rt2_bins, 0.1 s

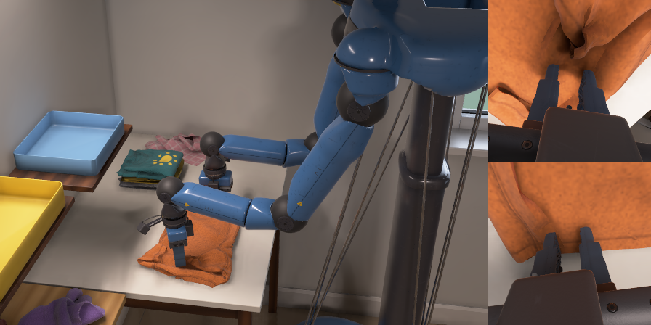R 447 -149 25, -7 1 -100, 100 -7 -7, 23. L 526 112 29, -6 0 -100, -28 96 2, 24. Base. Camera 228 1590 1232, 7 -86 -51, -100 -8 0

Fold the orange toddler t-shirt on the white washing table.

0 134 128 130 128 126 128 173 130 128 131 129 126 140 177 128 128 128
